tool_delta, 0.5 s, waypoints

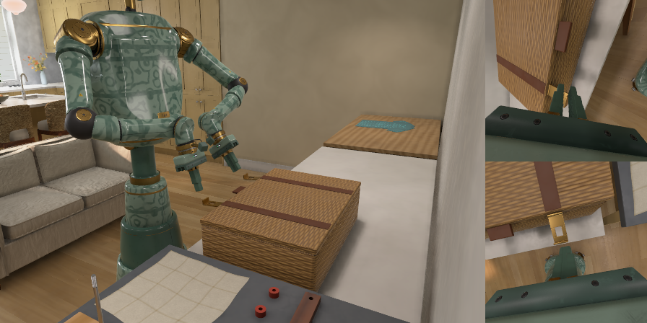R -153 429 1078, 25 96 -14, -49 0 -87, 0. L -32 432 1288, 50 81 -31, -71 58 39, 11. Base. Camera 1405, 0 30 95, 100 1 0

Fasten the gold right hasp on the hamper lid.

R504491510500497500500 L466500504472497499497 B500500500
